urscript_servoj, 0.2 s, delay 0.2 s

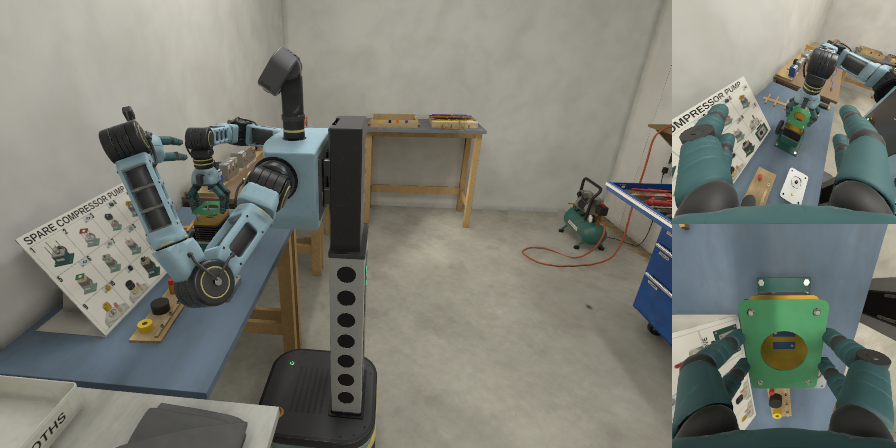R joints 93 24 -81 116 97 -98 -87, 345 -18 184, 0 0 -100, -100 -1 0, 76, tips 18 -46 131, 19 46 131, -19 46 131, -19 -46 131. L joints 20 58 35 125 -53 90 -96, 345 241 420, 33 -87 -36, -90 -41 16, 112, tips 19 66 131, 19 -66 131, -19 -66 131, -19 66 131. Torso joints 656. Base. Camera -204 1111 667, 11 -90 -42, -99 -12 0
servoj([1.6174, 0.4132, -1.4170, 2.0301, 1.6860, -1.7092, -1.5200]) # right
rq_move(82) # right
set_thumb([0.018, -0.046, 0.131]) # right
set_index([0.019, 0.046, 0.131]) # right
set_middle([-0.019, 0.046, 0.131]) # right
set_ring([-0.019, -0.046, 0.131]) # right
servoj([0.3545, 1.0081, 0.6142, 2.1769, -0.9282, 1.5653, -1.6796]) # left
rq_move(0) # left
set_thumb([0.019, 0.066, 0.131]) # left
set_index([0.019, -0.066, 0.131]) # left
set_middle([-0.019, -0.066, 0.131]) # left
set_ring([-0.019, 0.066, 0.131]) # left
set_torso([0.656])
set_base([0.000, 0.000, 0.0000])

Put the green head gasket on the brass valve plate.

servoj([1.5997, 0.4153, -1.4351, 2.0394, 1.6605, -1.6931, -1.5165]) # right
rq_move(115) # right
set_thumb([0.018, -0.034, 0.131]) # right
set_index([0.019, 0.026, 0.130]) # right
set_middle([-0.019, 0.026, 0.130]) # right
set_ring([-0.019, -0.026, 0.130]) # right
set_base([0.000, 0.000, -0.0003])
